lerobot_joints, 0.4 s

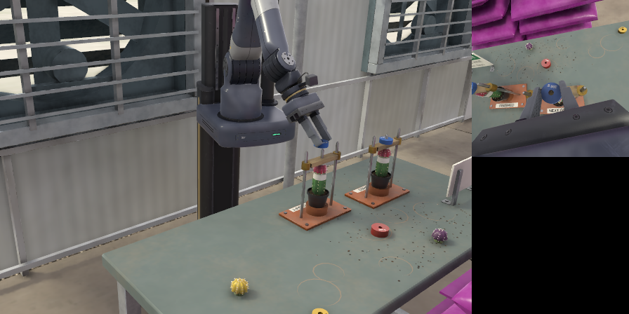R joints 7 29 104 66 25 88, 563 27 216, 58 32 -75, 48 -88 0, 35. Torso joints 528. Camera 1603 -618 646, -86 34 -38, 36 93 3
{"j1.pos": 6.8, "j2.pos": 29.3, "j3.pos": 104.2, "j4.pos": 66.2, "j5.pos": 24.8, "j6.pos": 87.8, "grip.pos": 32, "t1.pos": 528.4}

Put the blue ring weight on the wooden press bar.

{"j1.pos": 6.4, "j2.pos": 30.6, "j3.pos": 103.3, "j4.pos": 67.3, "j5.pos": 24.4, "j6.pos": 87.0, "grip.pos": 29, "t1.pos": 528.4}
